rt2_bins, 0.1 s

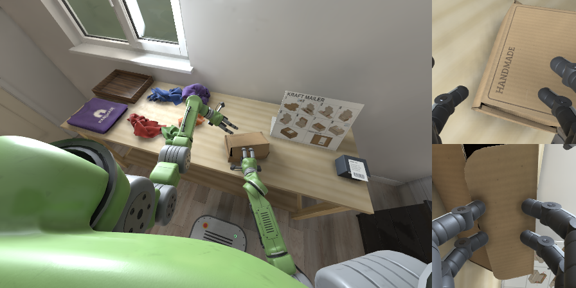R 503 -22 927, 84 22 -49, 47 12 87, 35, tips 18 -25 147, 18 25 147, -18 25 147, -18 -25 146. L 641 105 961, 24 -70 -67, -72 -59 37, 113, tips 19 53 147, 18 -76 146, -18 -47 147, -18 46 147. Base. Head 17 57. Camera 99 21 1618, 51 16 -84, 30 -95 0

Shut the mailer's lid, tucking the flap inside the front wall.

0 128 128 128 128 128 128 184 128 128 128 128 128 128 128 128 128 128 128 128 135 119 129 133 140 147 36 128 126 128 128 128 128 128 130 128 128 128 128 128 128 128 128 128
